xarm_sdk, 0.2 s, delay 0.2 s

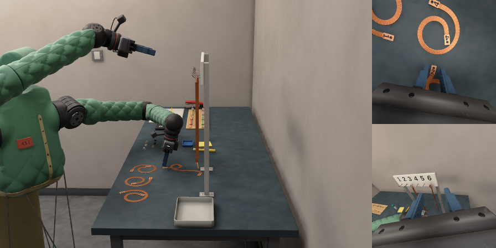R 675 205 612, 54 78 -31, 82 -57 0, 50. L 463 498 32, -20 -15 -97, -60 80 0, 27. Camera 1743 -918 790, -60 75 -28, 78 62 -2
right.set_servo_cartesian([675.1, 204.6, 612.4, -179.3, -72.1, 54.4])
right.set_gripper_position(388)
left.set_servo_cartesian([462.9, 498.1, 31.9, 179.8, -14.3, -142.7])
left.set_gripper_position(207)

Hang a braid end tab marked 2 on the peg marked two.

right.set_servo_cartesian([675.1, 204.4, 612.4, -179.4, -72.1, 54.4])
left.set_servo_cartesian([463.5, 499.0, 21.3, 179.8, -14.2, -142.7])
